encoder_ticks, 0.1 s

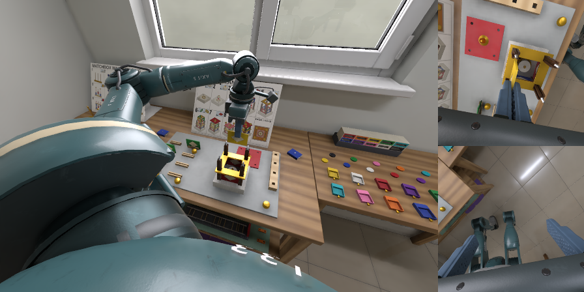R joints 144 48 -113 110 -52 97 -123, 361 -208 382, 0 0 -100, 0 -100 0, 110. L joints 88 70 -78 110 -88 99 -19, 414 335 210, 0 0 -100, -86 -50 0, 2. Torso joints 335. Base. Head 48 42. Camera 85 63 530, 49 56 -67, 75 -66 0
3685,2597,759,3303,1460,3147,648,110,3045,2841,1157,3304,1050,3175,1830,2,335,0,0,2048,2599,2525

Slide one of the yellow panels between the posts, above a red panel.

3685,2597,759,3303,1460,3147,648,110,3038,2843,1155,3306,1045,3168,1830,0,335,0,0,2048,2599,2525
